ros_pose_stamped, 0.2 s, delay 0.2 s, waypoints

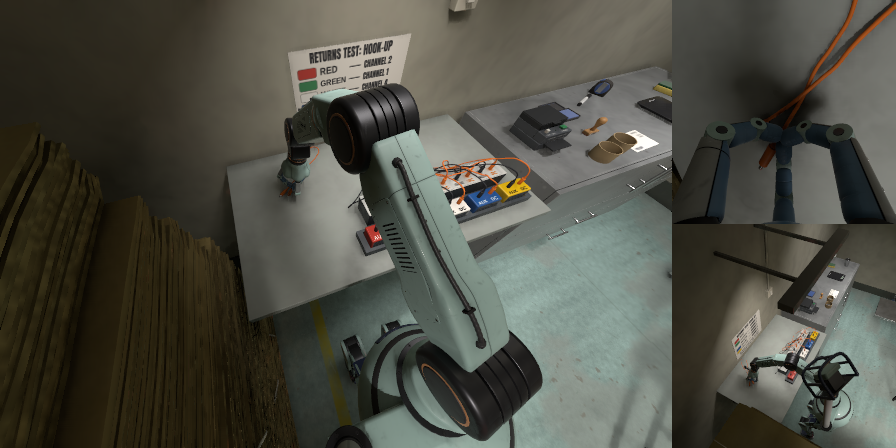R 613 165 877, 13 20 -97, -51 -83 -24, 0, tips 0 -10 132, 3 2 130, -8 4 129. Base. Camera 39 188 1503, 51 -17 -85, -31 -95 0
pose: {position: {x: 0.6125, y: 0.1654, z: 0.8765}, orientation: {x: -0.955, y: 0.269, z: -0.036, w: 0.116}}
gripper: {position: 0.0000}
thumb: {thumb_x: 0.0000, thumb_y: -0.0101, thumb_z: 0.1321}
index: {index_x: 0.0032, index_y: 0.0023, index_z: 0.1297}
middle: {middle_x: -0.0078, middle_y: 0.0043, middle_z: 0.1291}
base: {forward: 0.0000, left: 0.0000, turn_left: 0.000}

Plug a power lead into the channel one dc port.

pose: {position: {x: 0.6126, y: 0.1654, z: 0.8977}, orientation: {x: -0.957, y: 0.266, z: -0.033, w: 0.110}}
thumb: {thumb_x: 0.0000, thumb_y: -0.0030, thumb_z: 0.1272}
index: {index_x: -0.0058, index_y: -0.0035, index_z: 0.1240}
middle: {middle_x: -0.0017, middle_y: 0.0014, middle_z: 0.1253}
base: {forward: -0.0005, left: 0.0004, turn_left: 0.000}
